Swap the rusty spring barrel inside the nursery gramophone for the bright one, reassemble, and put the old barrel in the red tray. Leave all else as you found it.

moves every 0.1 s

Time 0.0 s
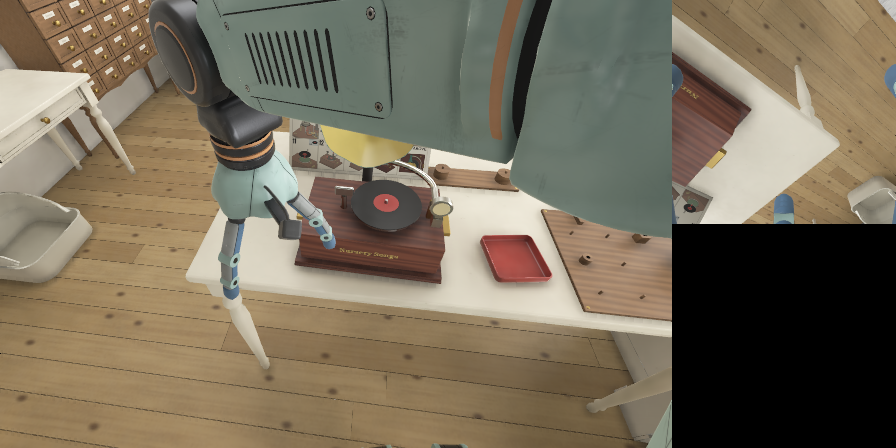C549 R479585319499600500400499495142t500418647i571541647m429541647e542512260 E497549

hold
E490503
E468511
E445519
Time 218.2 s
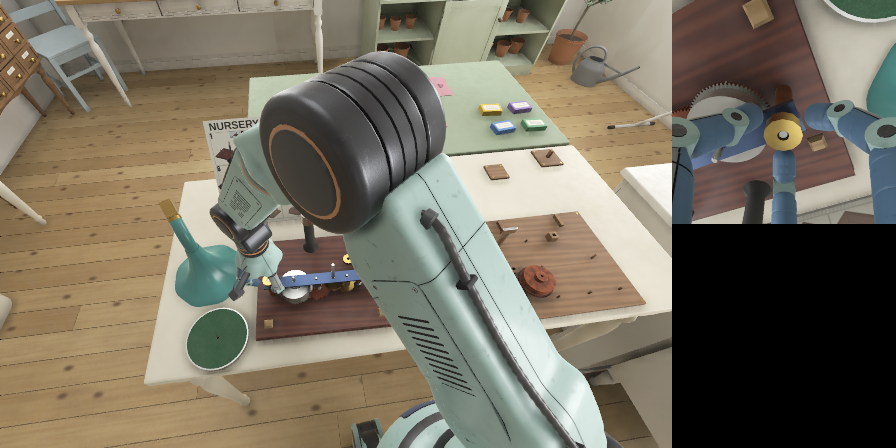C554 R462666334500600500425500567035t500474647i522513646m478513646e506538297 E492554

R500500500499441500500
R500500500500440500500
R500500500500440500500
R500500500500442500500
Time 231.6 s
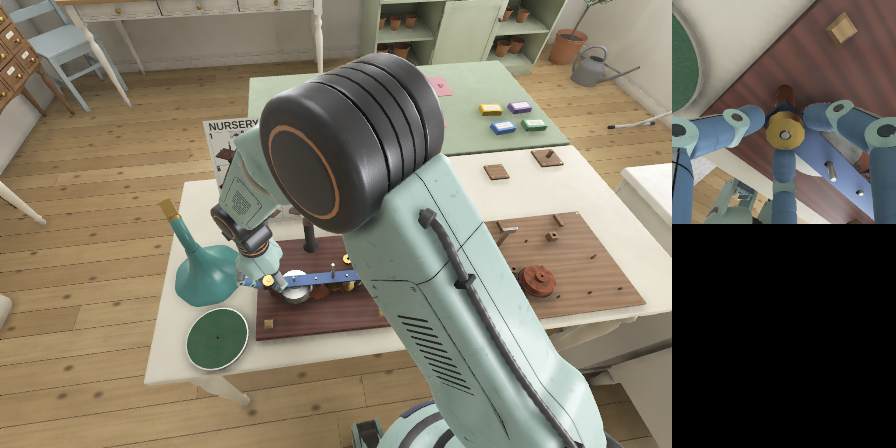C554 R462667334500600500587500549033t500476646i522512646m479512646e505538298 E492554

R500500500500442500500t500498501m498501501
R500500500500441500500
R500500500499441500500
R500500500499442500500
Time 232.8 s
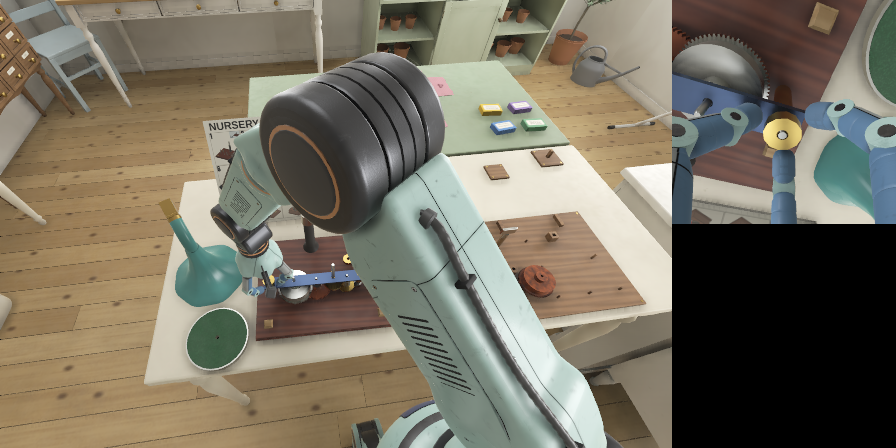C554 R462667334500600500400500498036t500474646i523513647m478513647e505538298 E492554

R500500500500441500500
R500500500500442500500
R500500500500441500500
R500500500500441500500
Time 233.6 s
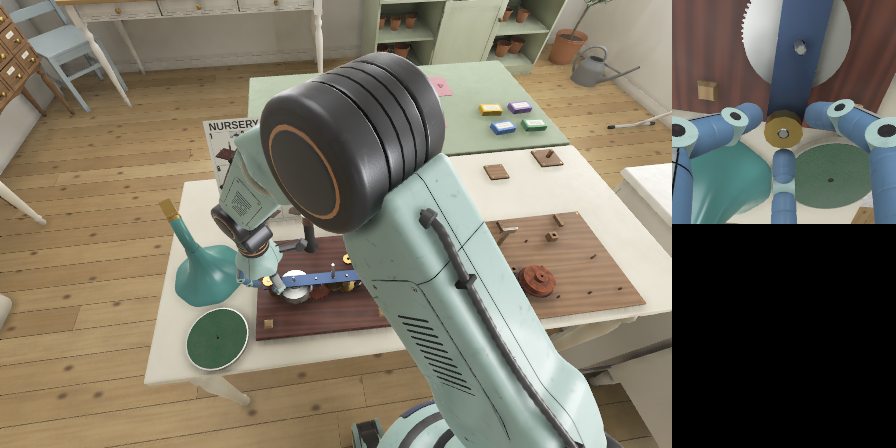C554 R462667334500600500475500403036t500474646i523513647m478513647e506538298 E492554

hold
R500500500500501500500t500505500i496498500m504498500
R500500500500502500500
R500500500500502500500t500505500i495498500m504498500
R500500500500503500500t500504500i495498500m504497500
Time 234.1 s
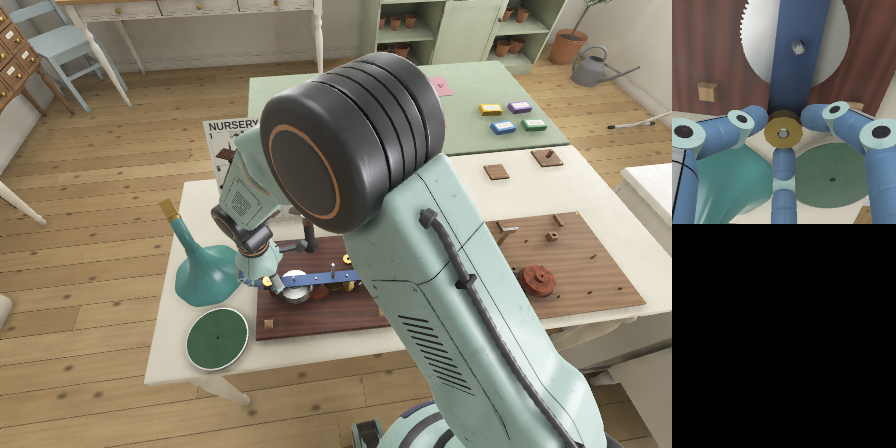C554 R462667334500600500473500404027t500479646i519511647m481511647e506538298 E492554

R500500500500504500500t500503499i496498498m504498498
R500500500500509500500t500508497i490494495m510494495
R500500500500523500500t500514493i483490490m517490490
R500500500500538500500t500516491i480489488m519488488
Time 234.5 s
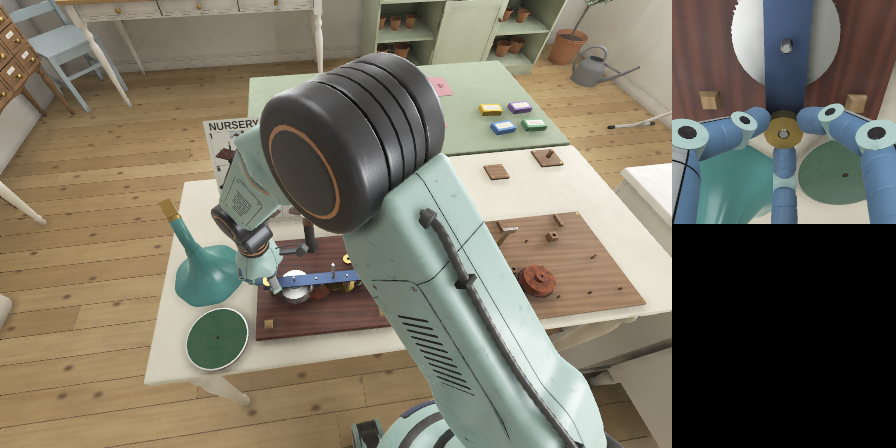C554 R462667334500600500462500408022t500480646i517509646m484510646e506538298 E492554

R500500500500545500500t500516492m518489489
R501499499500546500500
R500499499500546500500i482489489
R500499499500545500500m518488489
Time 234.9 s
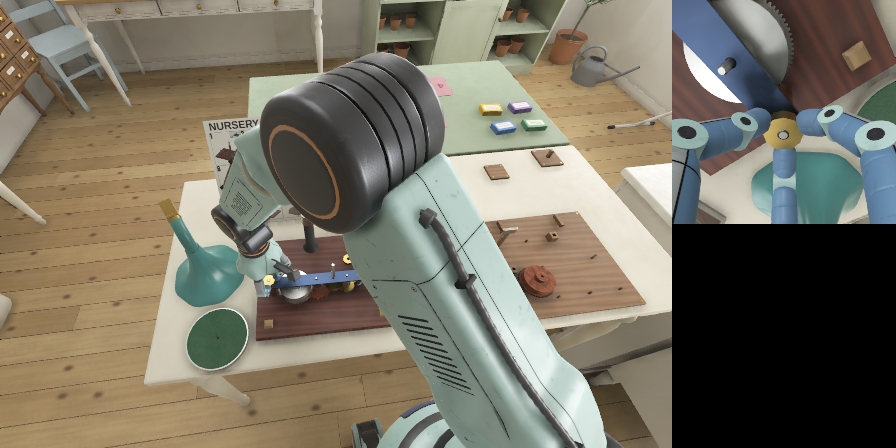C554 R463667334500600500413500451021t500481646i515510645m484510645e506538298 E492554

R500499499500546500500
R500499499500547500500
R500499499500546500500
R500499499500545500500
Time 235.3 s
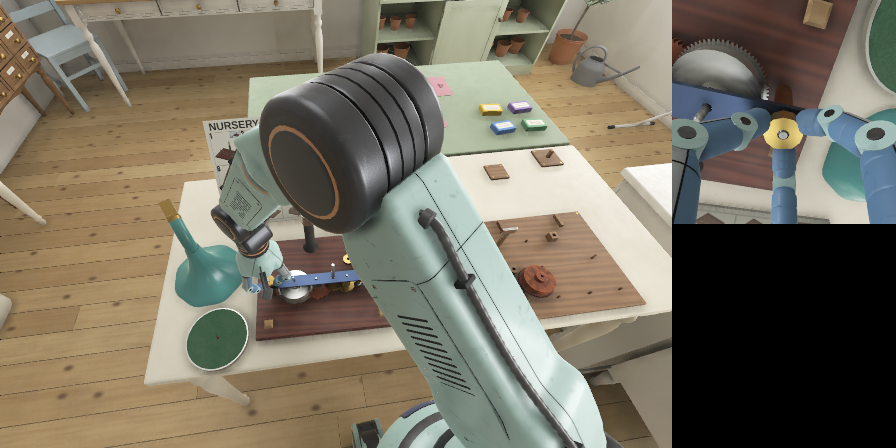C554 R462667334500600500402500518021t500481646i515509645m484509645e505538298 E492554

R500499499500545500500
R500499499500545500500
R500499499500546500500
R500499499500546500500
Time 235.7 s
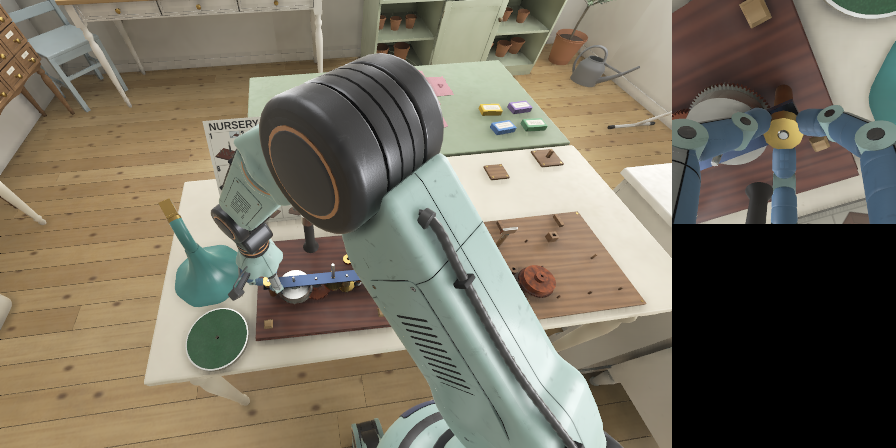C554 R463667334500600500442500581021t500481646i515509645m484509645e505538298 E492554

R500499499500546500500
R499499499500546500500
R499499499500546500500
R499499499500546500500
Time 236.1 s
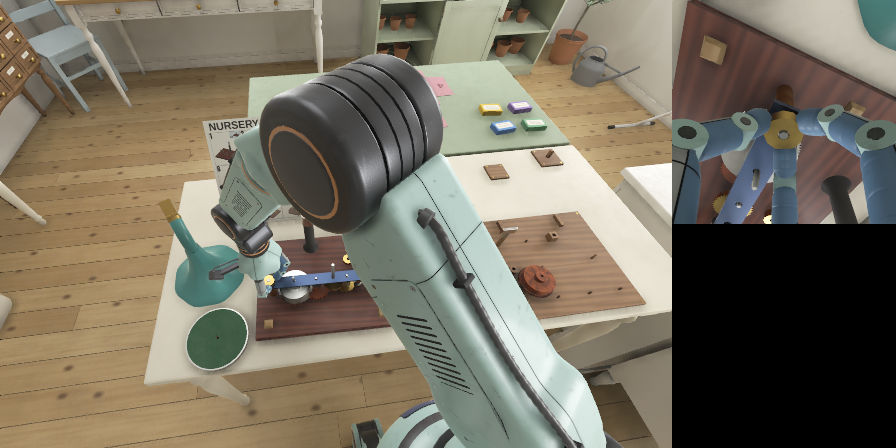C554 R463667334500600500507500600021t500481646i516509645m485510645e505538298 E492554

R499499499501546500500
R499499499501546500500m516486489
R498499500500546501500
R500500500500500500500
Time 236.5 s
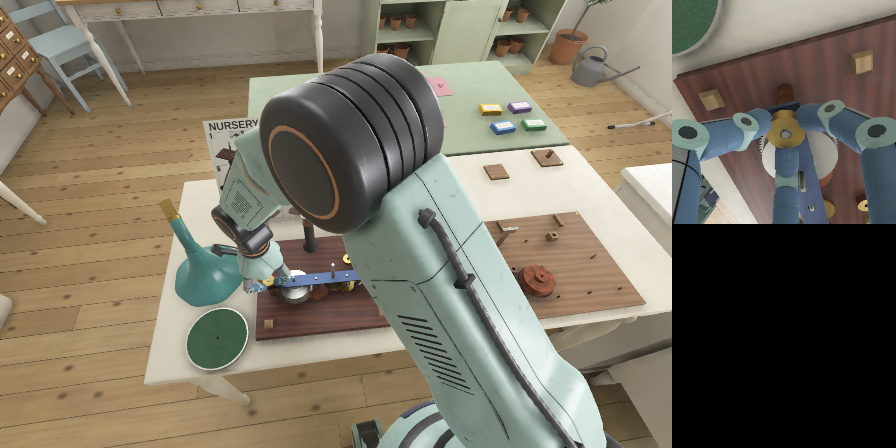C554 R463667333500600500569500572021t500482645i519507646m486510645e505538298 E492554

Ri478493489m513486491
hold
Ri480490489m516490491
hold
Rt500514493i481490489m516491490
Rt500507497i491495496m508495496
Rt500499500i500500501m500499500
Rt500498500i502501500m498501500
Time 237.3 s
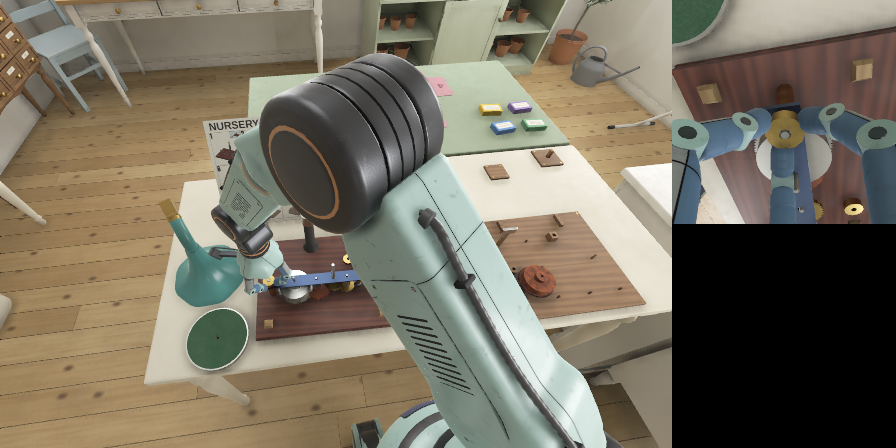C554 R463667333500600500555500583022t500481646i518510646m484508645e505538298 E492554

Rt500496500i503502500m496502500
R500493500t500494500i504503499m494504500
R500481500i505503500m495504501
R504468502500494500500t500496501i503502501
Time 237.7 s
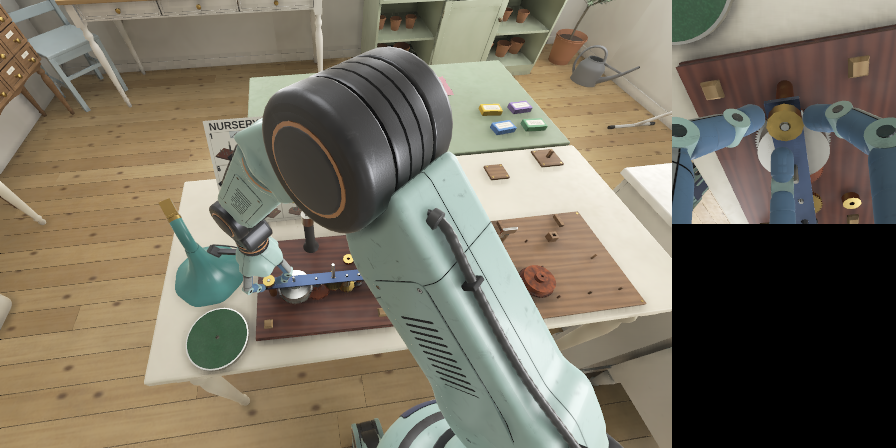C554 R463663333500600500555500583033t500475646i522512646m478511646e507536296 E492554

R511458506500486500500m498502501
R524459513500477500500
R537467519499470500500
R545479522499466500500
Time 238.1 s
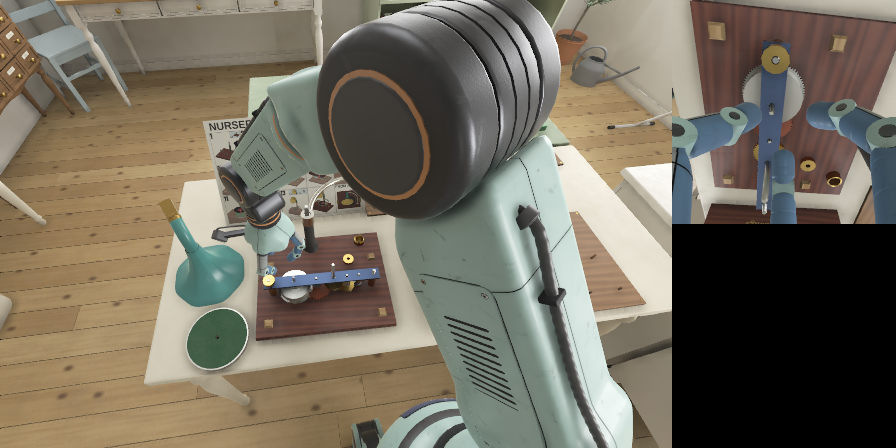C554 R473647339500600500526500597037t500473647i523513647m477513647e518526293 E492554

R548489524500464500500
R548500525500462499500
R546509524500462499500
R544519522500462499500
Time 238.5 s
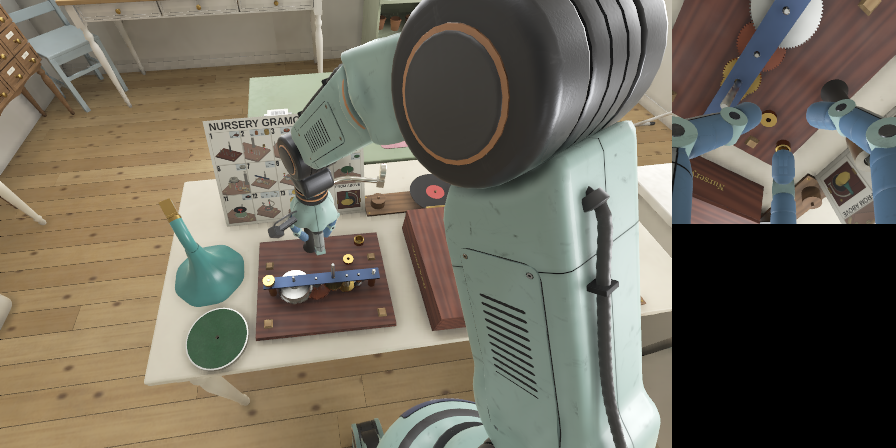C554 R494646349500600500471500596037t500473647i523513647m477513647e528524296 E492554

R541529520500462500500
R534539516500465500500
R524545512500469499500
R514542507500475499500
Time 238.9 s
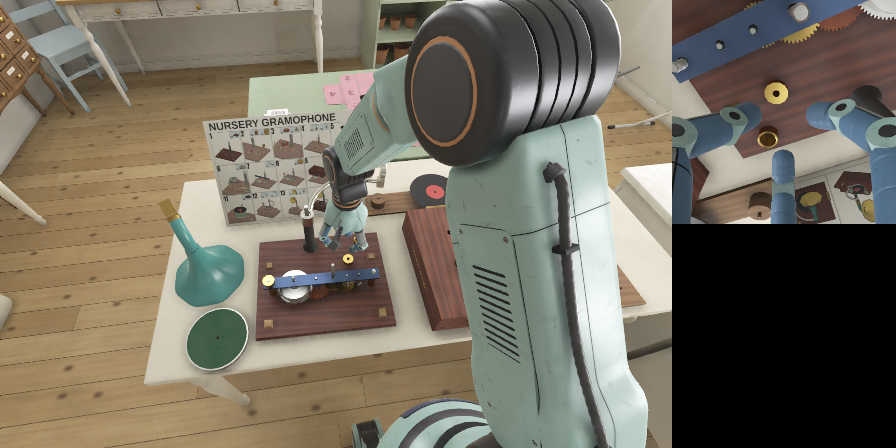C554 R508662356500600499427500568037t500473647i523513647m477513647e531532307 E492554

R506532503500483500500
R502519500501492500500
R501508499501497500500
R500501500
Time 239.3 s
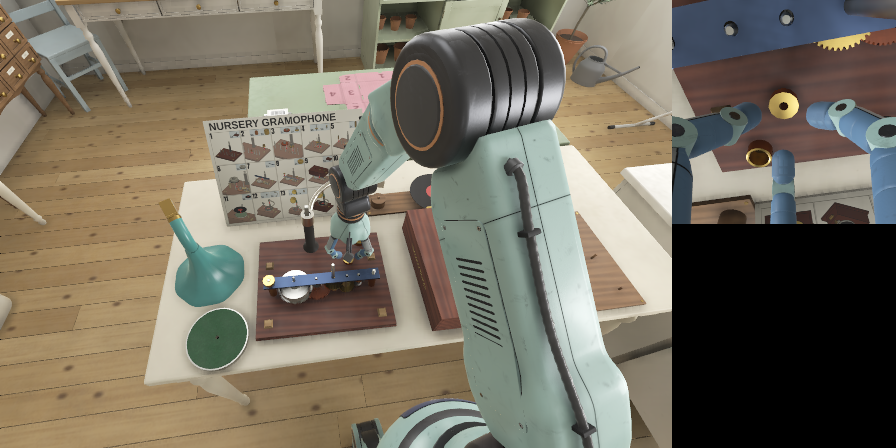C554 R510671357500600500417500556037t500473647i523513647m477513647e530537312 E492554

hold
hold
hold
R500512500
R500523500
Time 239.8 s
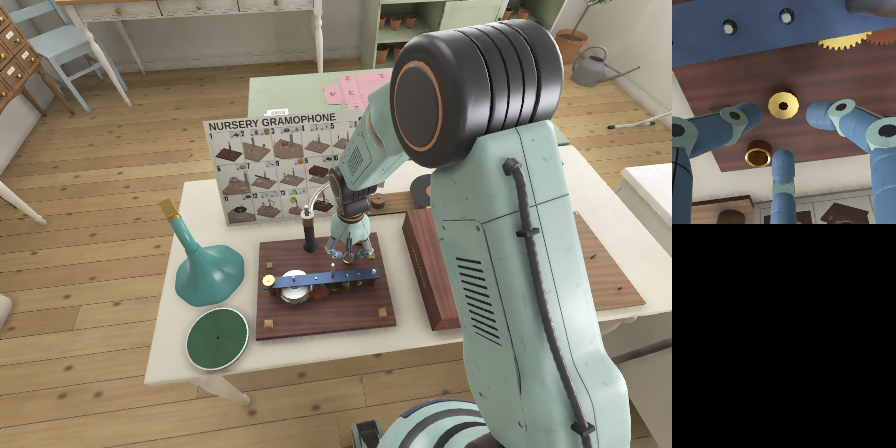C554 R510673357500600500417500556037t500473647i523513647m477513647e529539313 E492554

R500526500
R500523500
R500514500
R500504500
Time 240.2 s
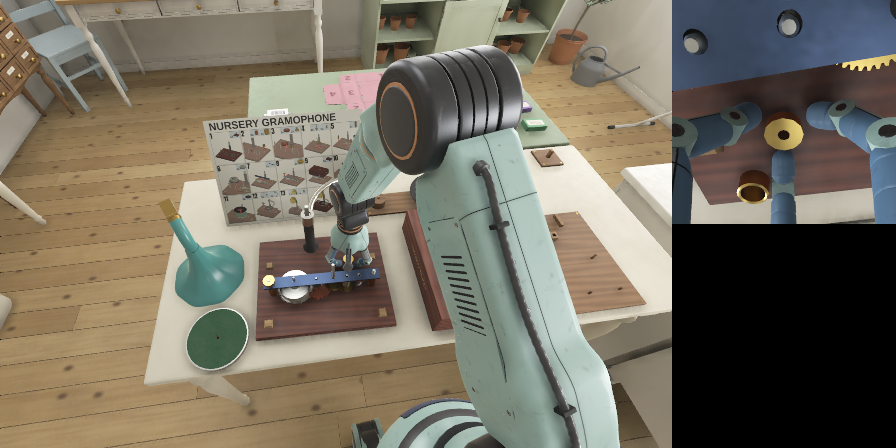C554 R510682357500600500417500556037t500473647i523513647m477513647e528545317 E492554

hold
hold
R500500500t500511500i491495500m509495500
Rt500504498i495497498m505498498
Rt500504500i496498500m504498500
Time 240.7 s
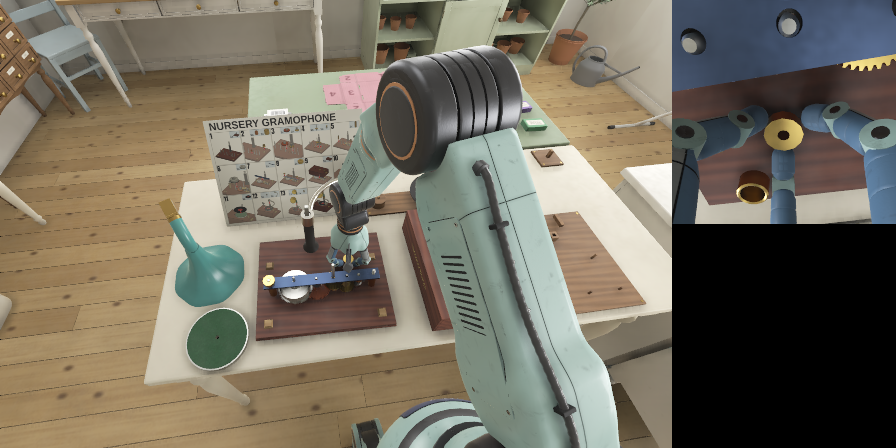C554 R510682357500600500417500556026t500480647i519511647m481510646e528545317 E492554

Rt500505500i495497500m504498500
Rt500503501i497498501m503499501
Rt500499500i499500500m504498500
Rt500504498i494496497m506496497
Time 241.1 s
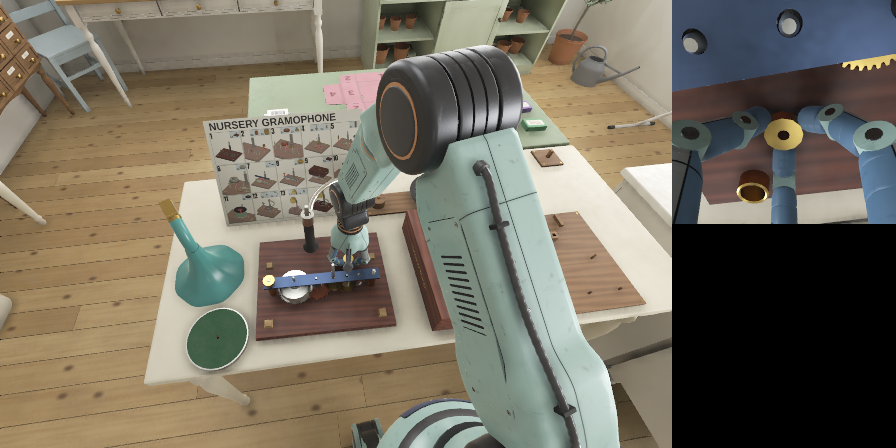C554 R510682357500600500417500556024t500480647i517510648m483510647e528545317 E492554

Rt500510495i488493493m511493493
Rt500513494i485491491m513492492
Rt500510496i489493494m509494495
R500494500
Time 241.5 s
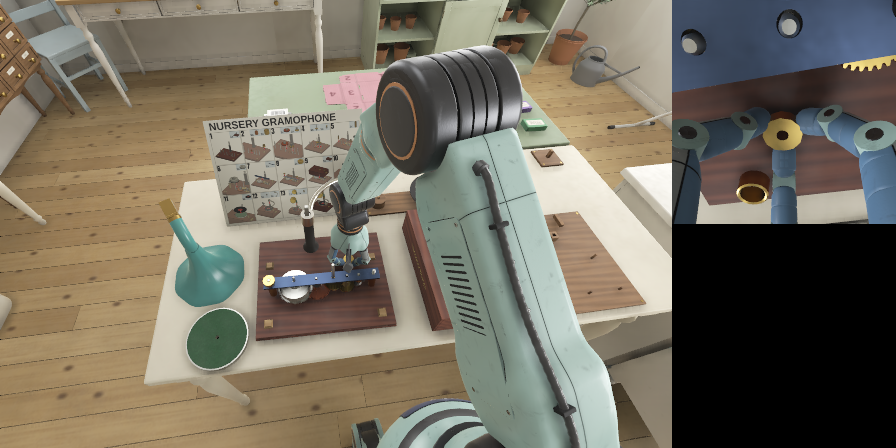C554 R510682357500600500417500556021t500481646i516509646m484509646e528545317 E492554

R500484500500499500500
R501476500500489500500
R502472498499473500500
R503472496499460500500
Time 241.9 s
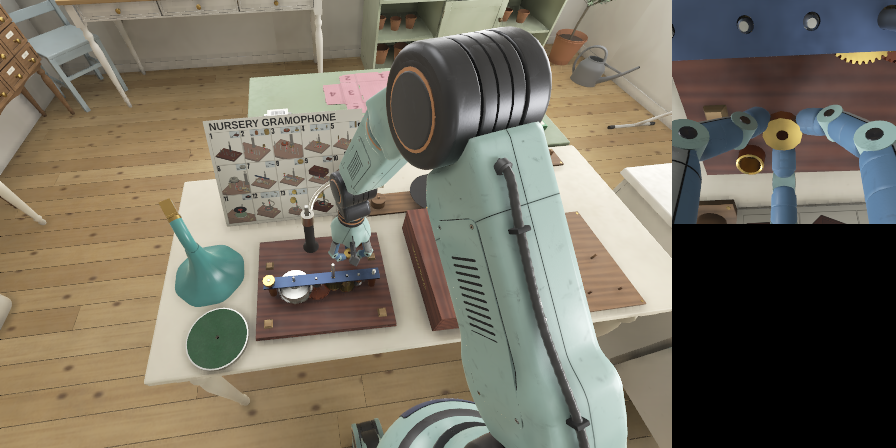C554 R511673357500600500408500538021t500480647i516509646m484509646e530538313 E492554

R505475494500455500500t500511495i489492494m511493494
R507477492500453500500t500513494i487491493m512492493
R508478490500451500500t500514494i486490492m514491493
R509481489500451500500
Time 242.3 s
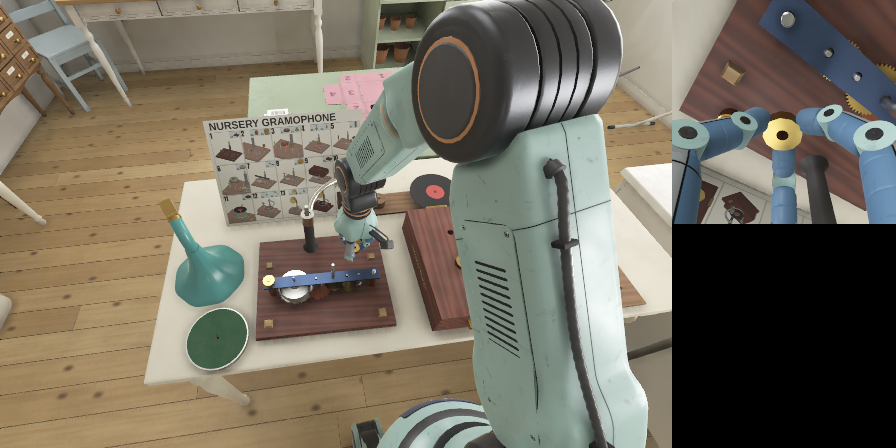C554 R513663354500600500405500469021t500481646i516509646m485509646e533530306 E492554

R510483488499452500500
R511484486499451499500m513490492
R512486485500451500500
R514490483500452500500
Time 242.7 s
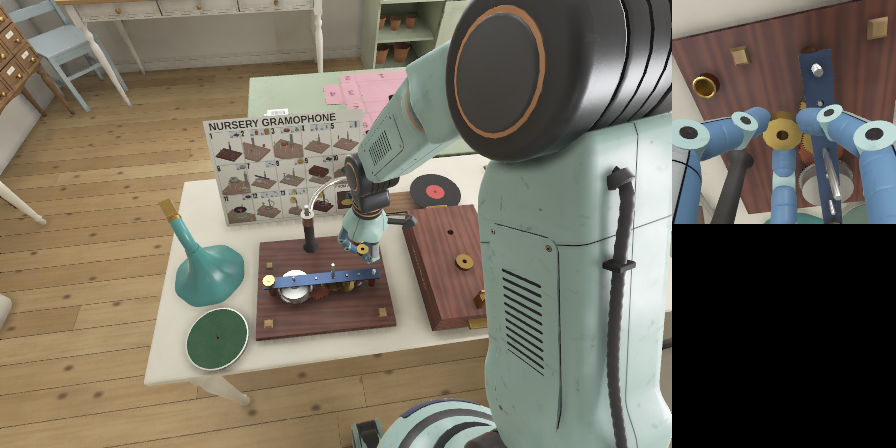C554 R518656348500600500451500413021t500481646i516509646m485509646e537524299 E492554

R516494482499456500500
R514499484499462500500
R509506489500472500500
R505508493500483500500
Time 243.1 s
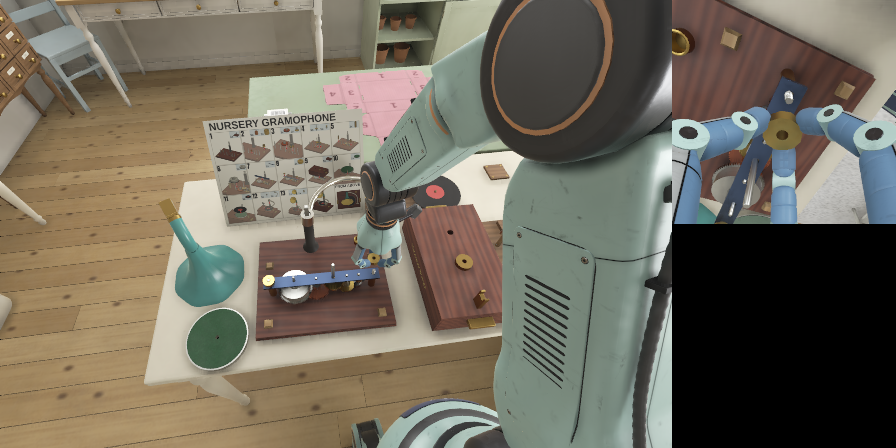C554 R524655341500600500505500400021t500481647i516509646m485509646e540521295 E492554

R502504497500493500500
hold
hold
Ri487489492
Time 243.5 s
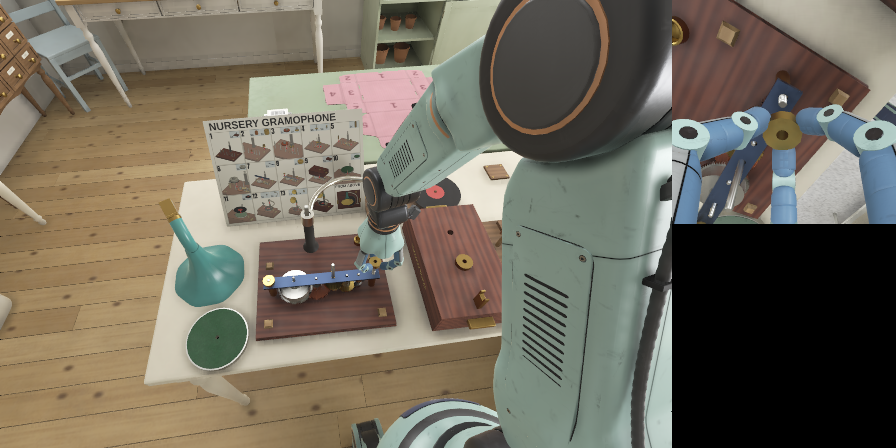C554 R525656340500600500511500401021t500481647i516509646m485509646e540521296 E492554

R500502501
R500505501
R500506500
R500505500
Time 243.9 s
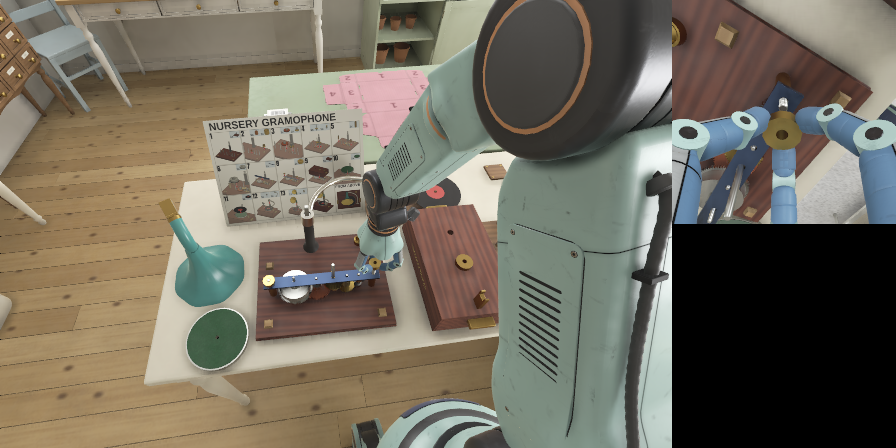C554 R525658340500600500511500401021t500480647i516509646m485509646e539522297 E492554

R500505500501500500500t500514493m512490493
R501506500
R501506500
R500506500
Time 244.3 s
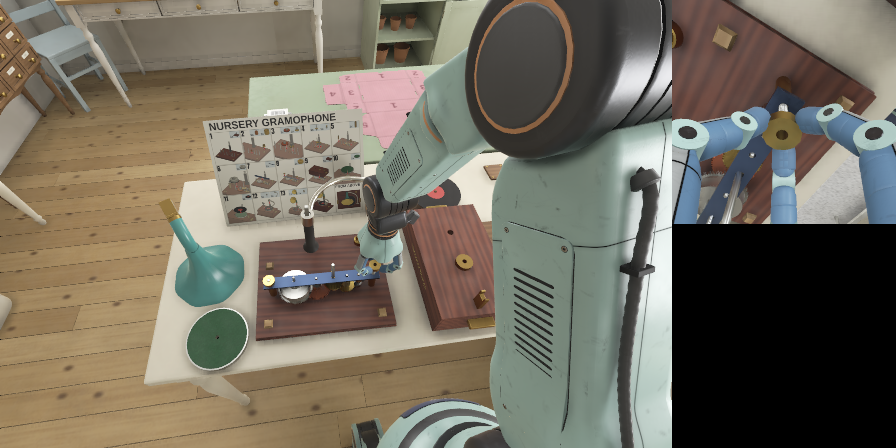C554 R525661340500600501511501401021t500480646i516509646m485509646e539523299 E492554

R500505500
R500505500
R500505500
R500505500
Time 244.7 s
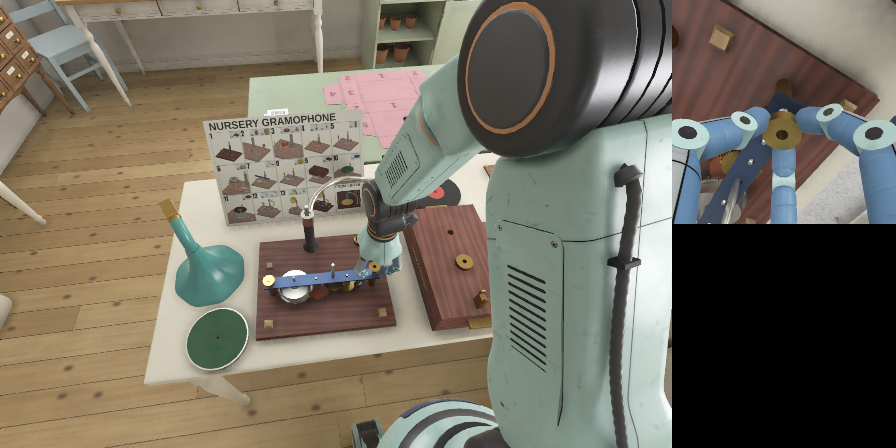C554 R525663340500600501511501401021t500480646i516509646m485509646e538524300 E492554

R500505500
R500505500m511489493
R500505500
R500505499
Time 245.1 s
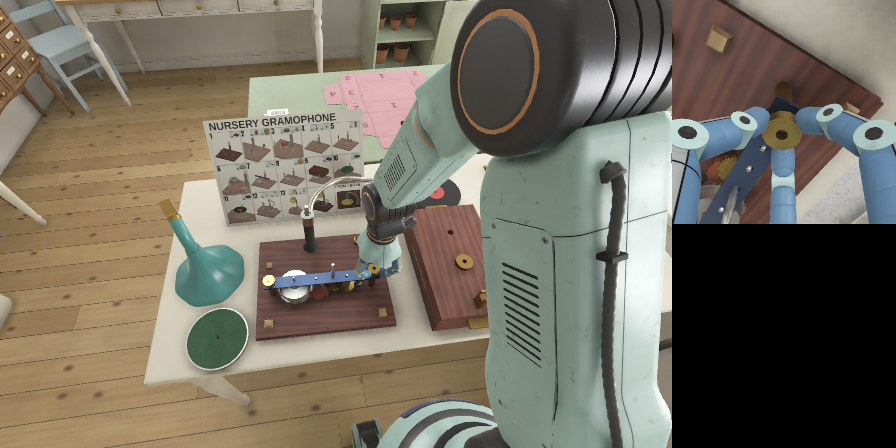C554 R525666340500600501511501401021t500480646i516509646m484508646e538526302 E492554

R500504499
R500502500
hold
hold
R500501500500507500500t500518491i483487490m515487490
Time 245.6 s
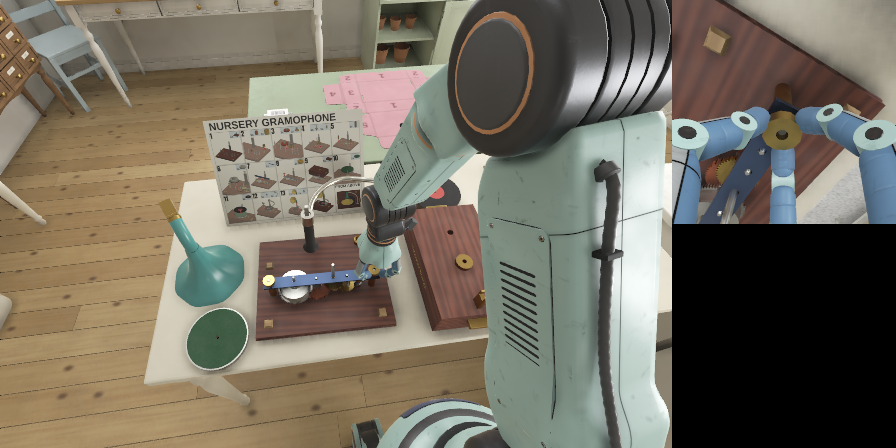C554 R525666340500600501511501401021t500480646i516509646m484508646e538526303 E492554

R500501500500518500500t500519491i482486489m516487490
R500501500500535500500
R500501500500550500500m516486489
R500501500500556500500
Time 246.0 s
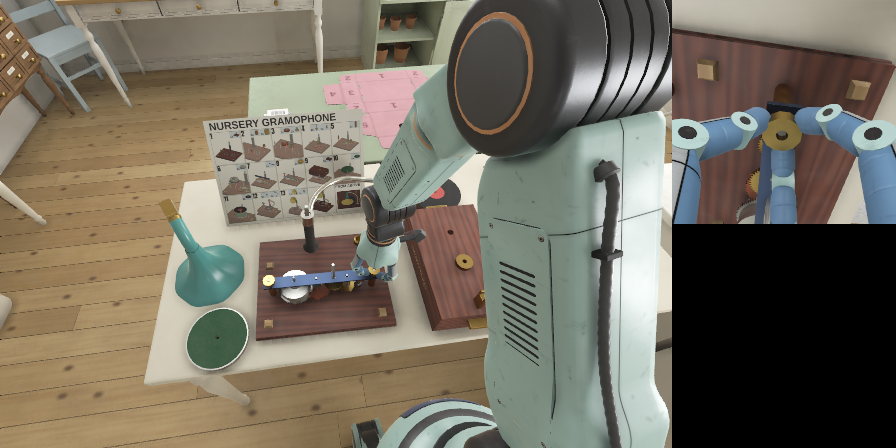C554 R525666340500600501462501407020t500481646i516508646m484508646e538526303 E492554

R500501500500557501500
R500501500500558501500
R501501500500558500500
R501501499500559500500
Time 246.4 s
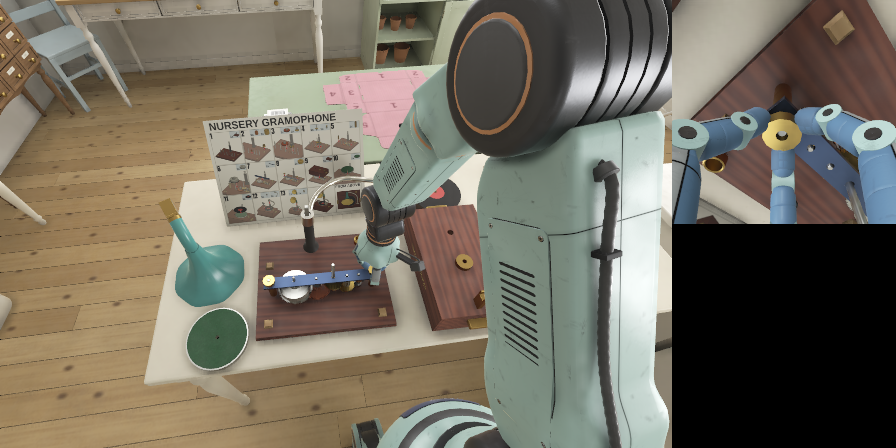C554 R525667341500600501405501469020t500481646i515508646m484508646e538526303 E492554

R501501499500558501500
R501501499500557501500
R501501499500559500500
R501501498500558500500
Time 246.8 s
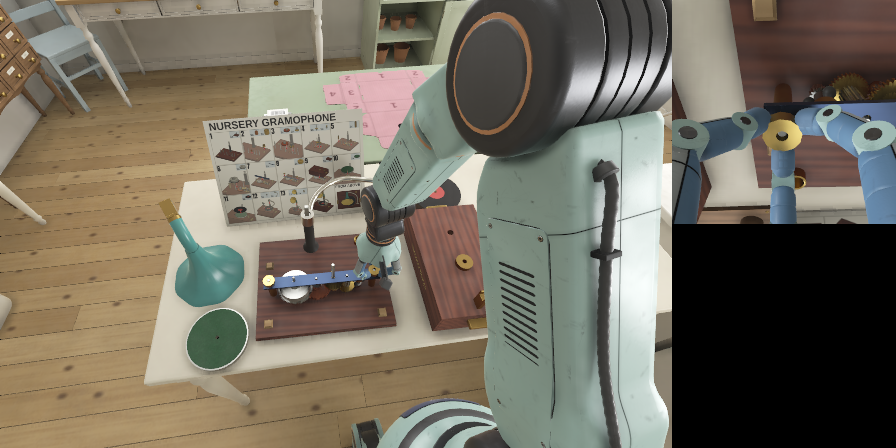C554 R525667341500600502416500554020t500481646i515509646m484508646e537526303 E492554

R501501498500558501500
R501501498500558501500
R501501498500558501500
R500501498500558501500
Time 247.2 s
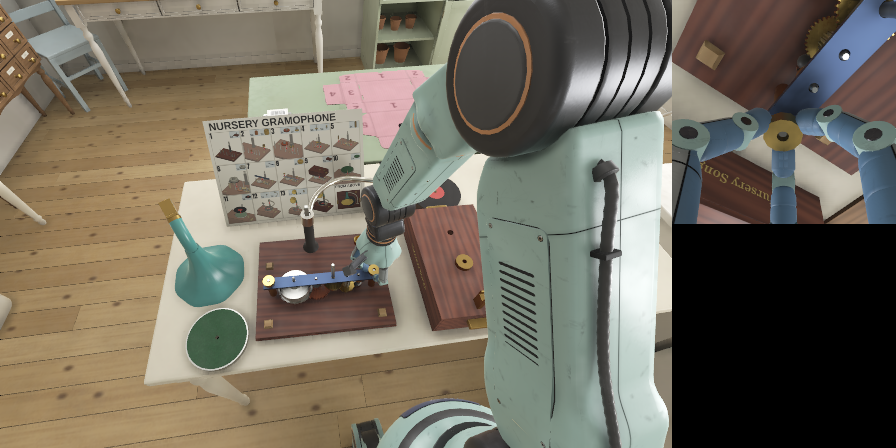C554 R525667341500600501486499599020t500481646i515509646m484509646e538526303 E492554

R500501498500558500500
R500501498500559500500
R500501498500559501500
R500501498500559501500
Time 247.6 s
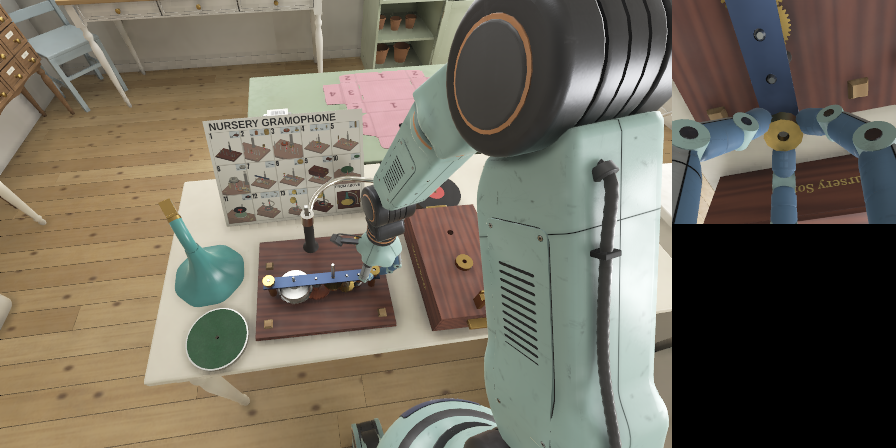C554 R525667341500600501568499574020t500482646i516509646m484509646e538527303 E492554

R499501498500558500500
R499501498500557500500
R499501498500557500500
R499501499500558500500
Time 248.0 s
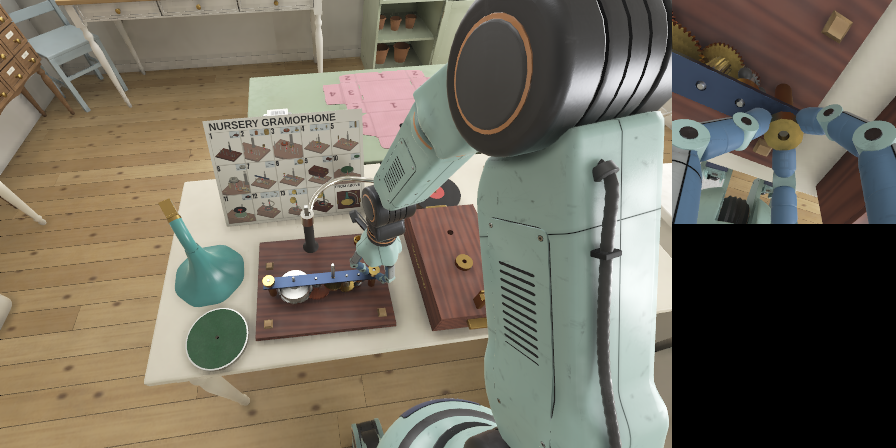C554 R525667341500600501600500496020t500482646i516509646m485509646e537527303 E492554

R499501499501559500500
R499501499501559501500
R499501499500555501500
R499501499500533500500
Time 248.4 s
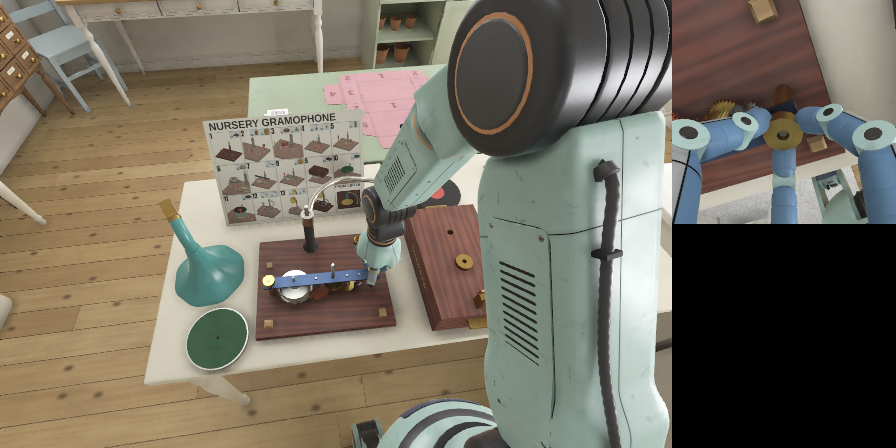C554 R525667341500600501562501422020t500481646i516509646m485509646e538526303 E492554

R499501500500512500500
hold
hold
R500500500500500500500i482485488m514485490
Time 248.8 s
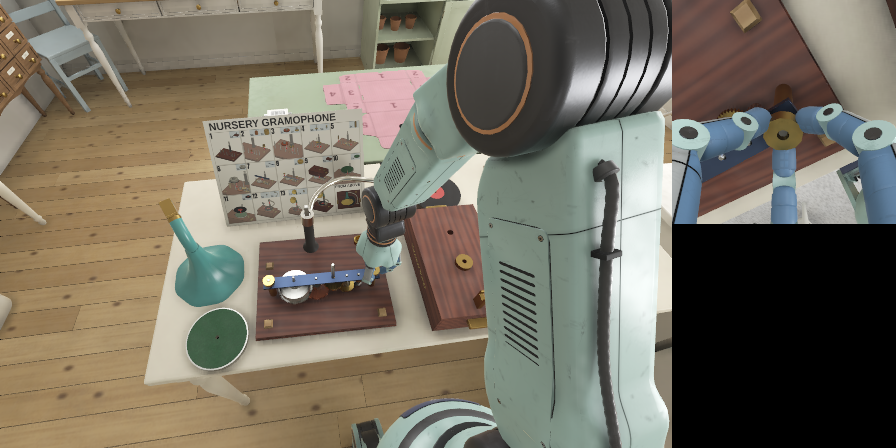C554 R525667341500600502553501415020t500481646i516509646m485509646e538526303 E492554

hold
hold
hold
R499501500500499500500t500516492i485488490m513489492
R499501500500497500500t500507497i493495497m505495497
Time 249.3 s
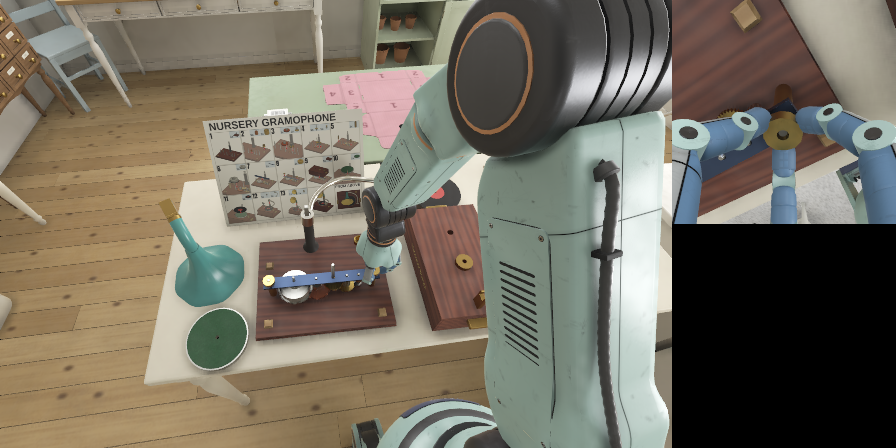C554 R525667340500600502554502416021t500481646i516509646m485509646e538526303 E492554

R499501500499495500500t500499500i501500500m499500500
R499501500499490500500t500497500i502501500m498501500
R500500500500471499500t500495500i504501500m496502500
R500499500500452499500t500495500i505502500m494503501
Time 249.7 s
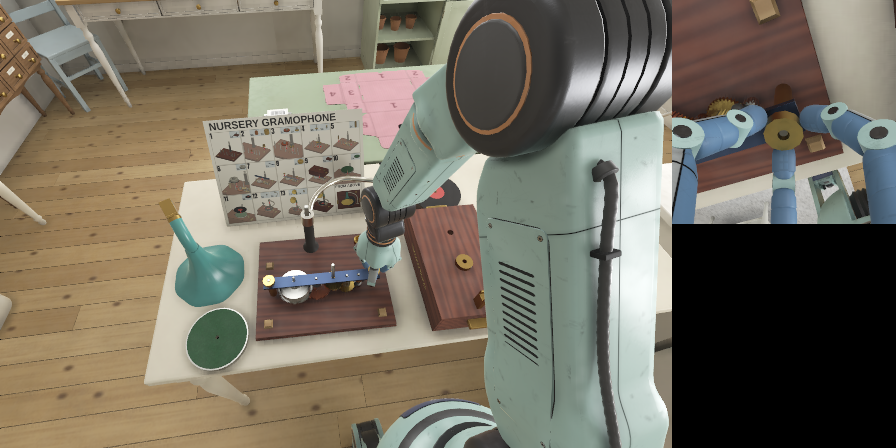C554 R525667340501600501578500437028t500477646i519511647m482510646e538526303 E492554

R500498500500443500500i505502500m495503501
R500499500500441500500i503502500
R500500500499440499500i501501500
R500500500499440499500
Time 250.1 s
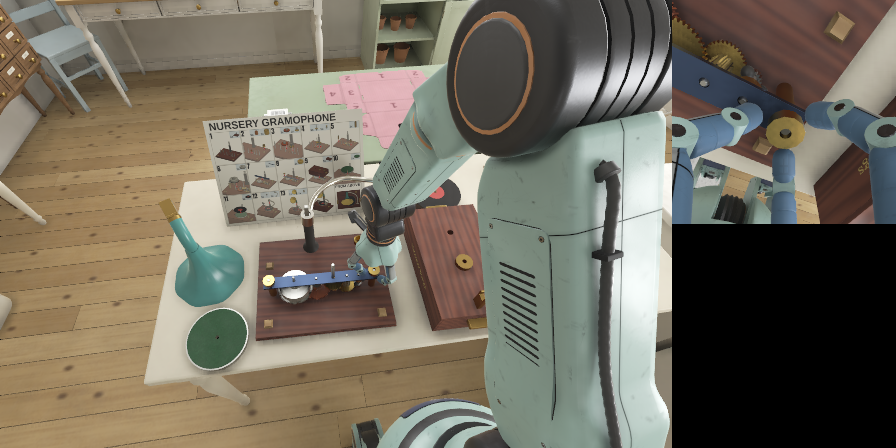C554 R525666340501600501598499521036t500474647i523513647m478513647e537526303 E492554

R500500500500441500500
R500500500500441500500
R500500500500440499500
R500500500499440499500
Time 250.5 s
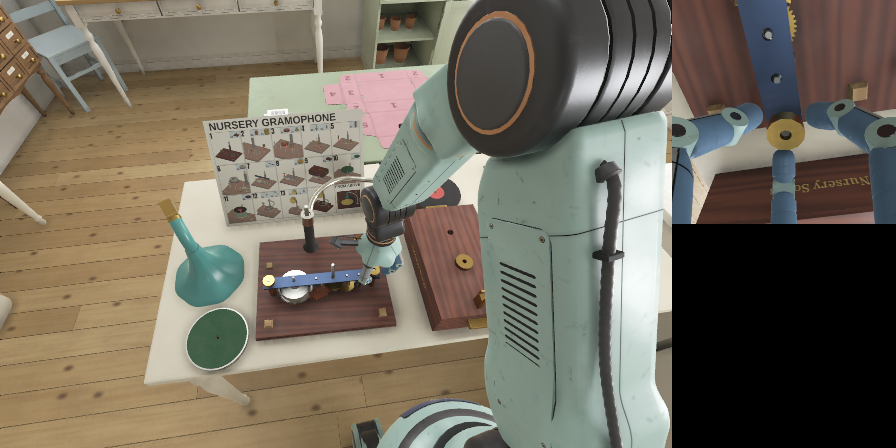C554 R525666340500600502545498589036t500474647i523513647m478513647e538526302 E492554

R500500500499441500500
R500500500499442500500
R500500500500441499500
R500500500500441499500
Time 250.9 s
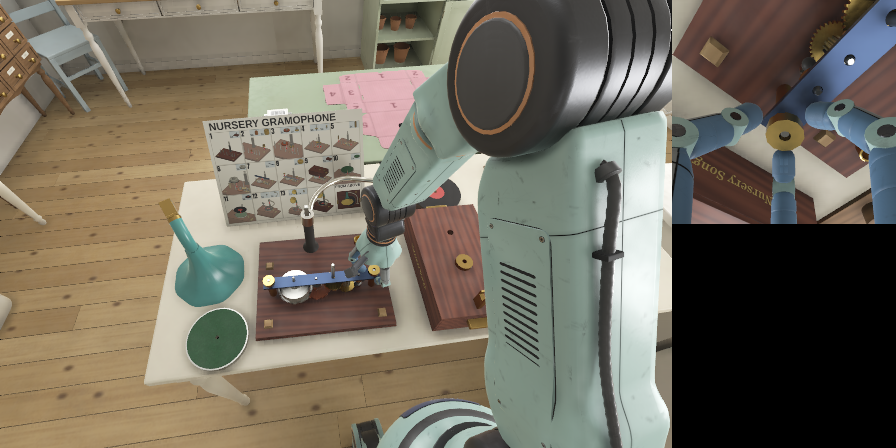C554 R525666340500600501459499591036t500474647i523513647m478513647e538526303 E492554

R500500500500440500500
R500500500500442500500
R500500500500441499500
R500500500499440499500
